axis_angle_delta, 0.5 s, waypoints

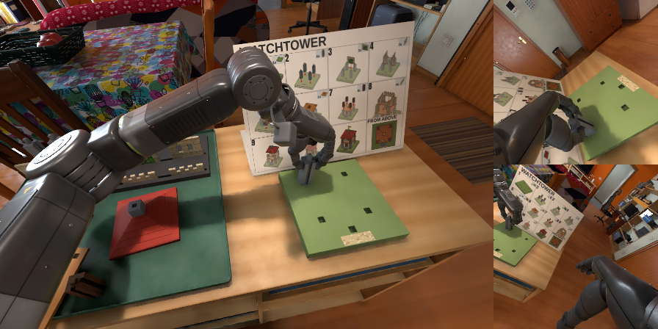R 429 -432 306, 0 0 -100, 98 22 0, 96, tips 15 -12 123, 21 106 124, 4 106 125, -13 107 122, -28 104 102. L 561 -44 88, 1 -2 -100, -34 94 -2, 21, tips 15 -29 124, 24 -65 125, 6 -65 125, -10 -38 58, -22 -42 51. Base. Camera 250 14 421, 65 16 -74, 17 -98 -6

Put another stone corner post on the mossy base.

right position: 0.0 0.0 0.0; thumb: 0.0 0.0 0.0
left position: 0.0 0.0 3.0; rotation: 0.64 -0.10 0.76 0.8; gripper: 3.8; thumb: 0.0 0.9 0.0; index: 0.0 -0.9 0.0; middle: 0.0 -0.9 0.0; ring: 0.0 -0.1 0.5; little: 0.0 0.1 0.3
base: 0.0 0.0 0.0
